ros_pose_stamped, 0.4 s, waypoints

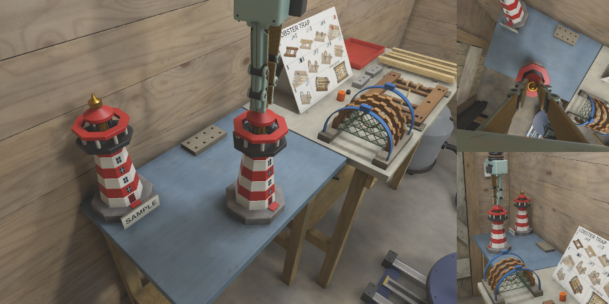R 717 584 325, 0 0 -100, 28 -96 1, 27. Camera 375 1061 664, 52 -57 -64, -74 -67 0
pose: {position: {x: 0.7167, y: 0.5840, z: 0.3254}, orientation: {x: 0.990, y: 0.139, z: 0.001, w: 0.002}}
gripper: {position: 0.0268}

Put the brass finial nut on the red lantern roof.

pose: {position: {x: 0.7170, y: 0.5836, z: 0.3254}, orientation: {x: 0.992, y: -0.123, z: 0.003, w: 0.002}}
gripper: {position: 0.0004}
